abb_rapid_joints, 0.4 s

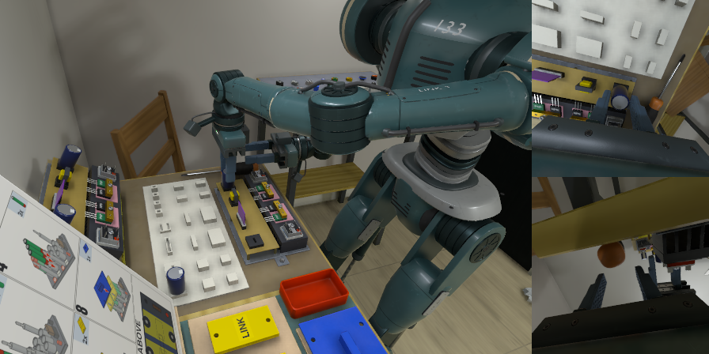R joints -43 7 -7 123 -110 -19 -68, 346 -241 61, 99 -14 -6, 14 99 0, 52. L joints 79 -16 -97 61 -97 81 -102, 423 -158 69, 0 0 -100, 1 -100 0, 34. Torso joints 429. Base. Camera 609 520 534, -32 -76 -56, -94 35 6
T_ROB_R: MoveAbsJ [-43.2,6.8,-7.3,123.4,-110.2,-19.2,-68.0], vmax, fine, tool0;
T_ROB_R: g_MoveTo 51.8;
T_ROB_L: MoveAbsJ [79.1,-15.6,-97.2,60.6,-97.4,80.9,-102.3], vmax, fine, tool0;
T_ROB_L: g_MoveTo 34.5;
Set_torso [428.8];
Set_base [0.0,0.0,0.0];

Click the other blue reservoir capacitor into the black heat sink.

T_ROB_R: MoveAbsJ [-43.2,6.7,-7.3,123.4,-110.2,-19.2,-68.1], vmax, fine, tool0;
T_ROB_L: MoveAbsJ [81.6,-13.2,-95.6,63.4,-95.9,82.9,-102.3], vmax, fine, tool0;
Set_base [-0.2,-0.1,0.0];
